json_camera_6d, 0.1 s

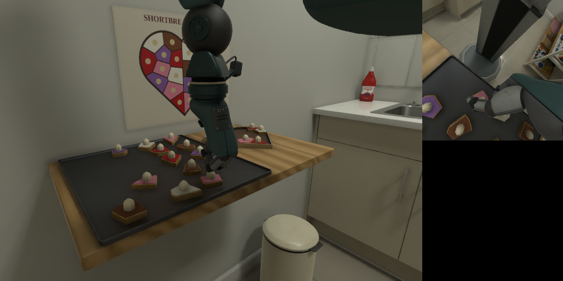R -10 47 468, -33 62 71, 46 77 -45, 0, tips 58 27 118, 20 44 118, 5 40 64. Base. Camera 234, -1 -96 -30
{"arm": {"position": [-0.010, 0.047, 0.468], "rotation": [0.827, -0.174, 0.535, 0.455, 0.765, -0.455], "gripper": 0.000, "thumb": [0.058, 0.027, 0.118], "index": [0.020, 0.044, 0.118], "middle": [0.005, 0.040, 0.064]}, "base": [0.000, 0.000, 0.000]}

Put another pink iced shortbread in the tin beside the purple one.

{"arm": {"position": [-0.013, 0.056, 0.463], "rotation": [0.816, -0.178, 0.550, 0.468, 0.763, -0.446], "gripper": 0.000, "thumb": [0.058, 0.028, 0.117], "index": [0.020, 0.044, 0.118], "middle": [0.005, 0.040, 0.064]}, "base": [0.000, 0.000, 0.000]}
